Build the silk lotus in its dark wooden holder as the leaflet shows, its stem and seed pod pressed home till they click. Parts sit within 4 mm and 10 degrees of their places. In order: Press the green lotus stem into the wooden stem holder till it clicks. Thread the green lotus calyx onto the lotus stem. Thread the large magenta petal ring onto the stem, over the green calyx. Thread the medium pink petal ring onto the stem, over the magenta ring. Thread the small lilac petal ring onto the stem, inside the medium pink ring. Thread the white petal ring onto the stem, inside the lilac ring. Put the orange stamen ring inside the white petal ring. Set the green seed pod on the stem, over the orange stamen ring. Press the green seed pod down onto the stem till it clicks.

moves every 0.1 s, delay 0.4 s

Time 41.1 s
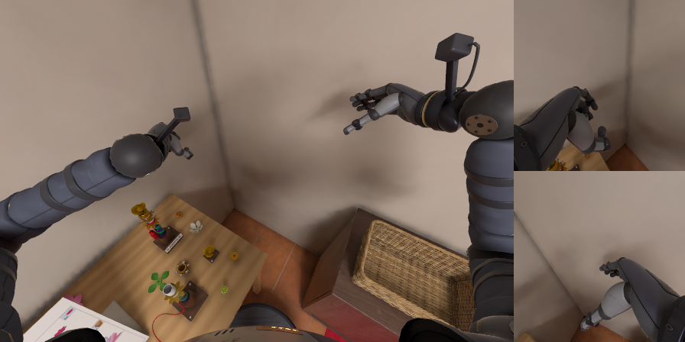C549 R552560348434567535540492591096t515488623i521606624m504606625r487607622l472604602e611593275 L445588352527584547564521426022t516479607i516427608m506456574r490460566l479461559e377580279 E499549

B500500552
L496501499 B500500560
R496499499 L496500498 B500500567
B500500572
L500499499500499500500 B500500575
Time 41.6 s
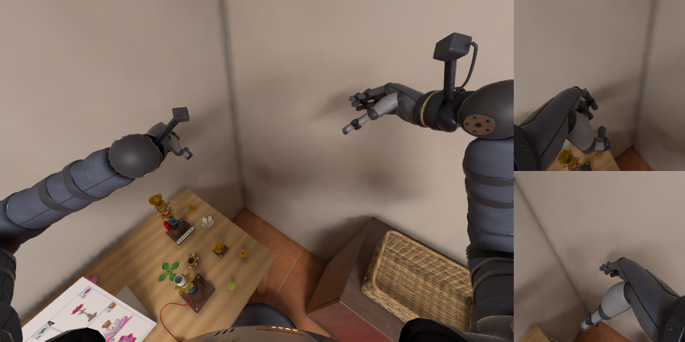C549 R551560348434567535540491591096t515488623i521606624m504606625r487607622l472604602e612593273 L444588352527584547564521426022t516479607i517427608m506456574r490460566l479461559e378579282 E499549

B500500576
B500500575
B500500572
B500500567
B500500561
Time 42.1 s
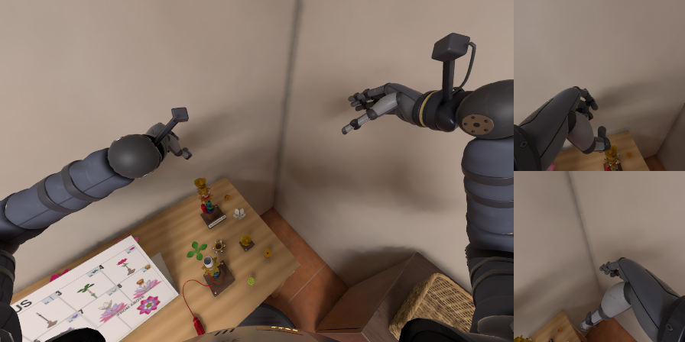C549 R551559348434567535540491591096t515488623i521606624m504606625r487607622l472604602e613593273 L444588352527584547565521426022t516479607i516427608m506456574r490460566l479461559e379579283 E499549

B500500553
R502500499 L502500500 B500500543
B500500533
R502500500 L502500500 B500500521
R502500500 B500500510
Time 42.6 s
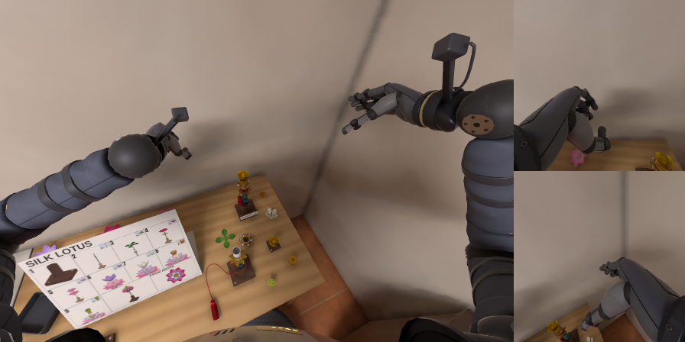C549 R551559348435567535540491591096t515488623i521606624m504606625r487607622l472604602e613593274 L444588352527584547565521426022t516479607i516427608m506456574r490460566l479461559e379579282 E499549

R502500499 L502499500500501500500
hold
hold
hold
hold
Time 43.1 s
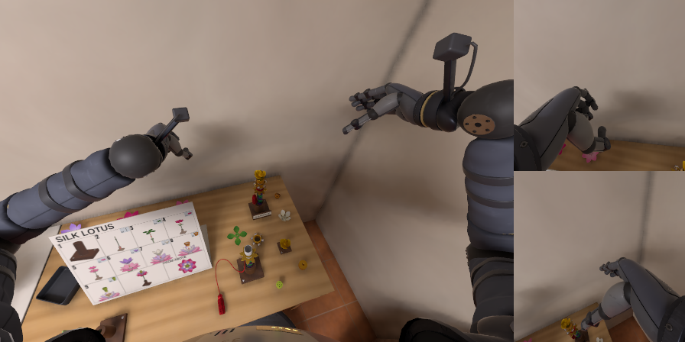C549 R552559348435567535540491591096t515488623i521606624m504606625r487607622l472604602e612593276 L445588352527584547564521426022t516479607i517427608m506456574r490460566l479461559e378580280 E499549

hold
R500503500e500503500 L500503500e500503500
R500510500e500510500 L500510500e500510500
R500518500e500518500 L500518500e500518500
R500523500e500523498 L500523500e500522499
R500525500e500524496 L500526500e500523498
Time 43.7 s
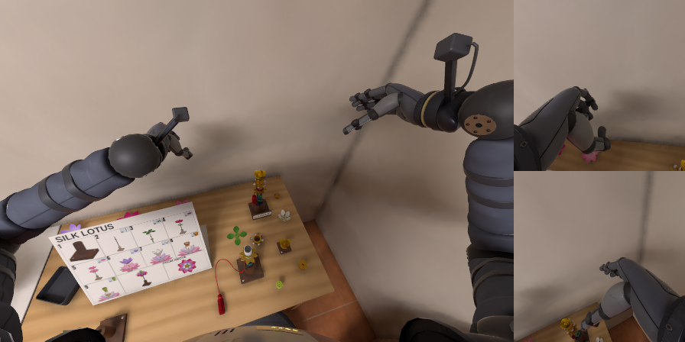C549 R552559348434567535540491591096t515488623i521606624m504606625r487607622l472604602e612593276 L445588352528584547564521426022t516479607i516427608m506456574r490460566l479461559e378580280 E499549

R500522500e500522498 L500523500e500521499
R500520500e500520500 L500520499e500520500
R500519500e500519501 L500519499e500519500
R500519500e500519500 L500519500e500520500
R500519500e500519500 L500518500e500519500
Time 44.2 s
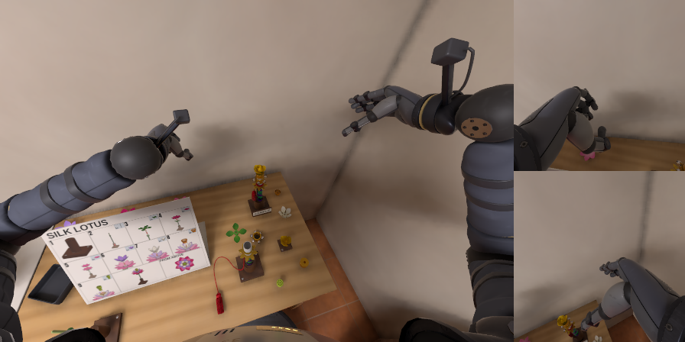C549 R552561348434567535540491591096t515488623i521606624m504606625r487607622l472604602e612594274 L445590352528584547564521426022t516479607i516427608m506456574r490460566l479461559e377580279 E499549

R500515500e500517503 L500515500e500517502
R500507499e500510505 L500508500e500512503
hold
R500500500
hold
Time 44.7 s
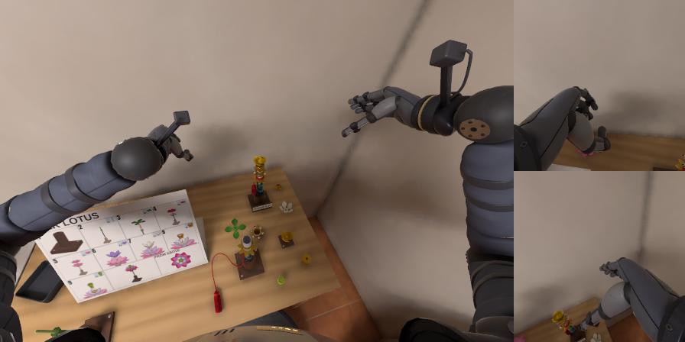C549 R552561348434567535540491591096t515488623i521606624m504606625r487607622l472604602e612595274 L445590352528584547564521426022t516479607i517427608m506456574r490460566l479461559e377580279 E499549

hold
hold
E511501
E536504
E569507
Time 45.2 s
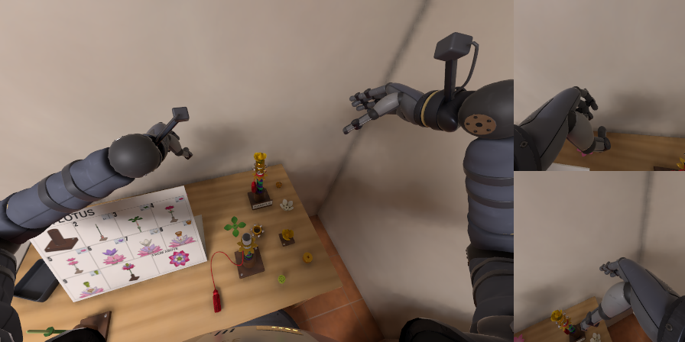C549 R552559348434567535540491591096t515488623i521606624m504606625r487607622l472604602e612593276 L445588352528584547564521426022t516479607i517427608m506456574r490460566l479461559e377580280 E499549

E601511
E624513
E633514
E626513
E605511
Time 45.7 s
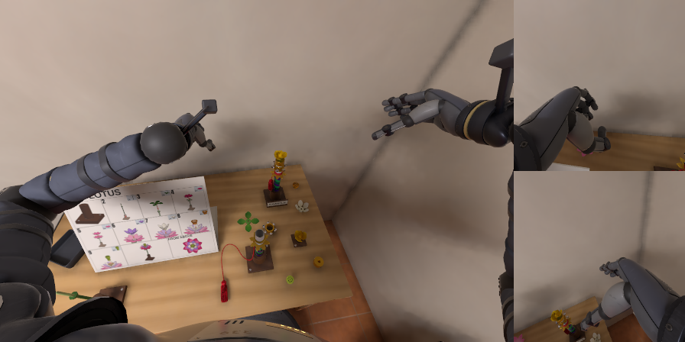C550 R572559336442567547556491582096t515488623i521606624m504606625r487607622l472604602e618593254 L468588360536584541549521415022t516479607i516427608m506456574r490460566l479461559e388579301 E509551

E572508
hold
hold
hold
hold
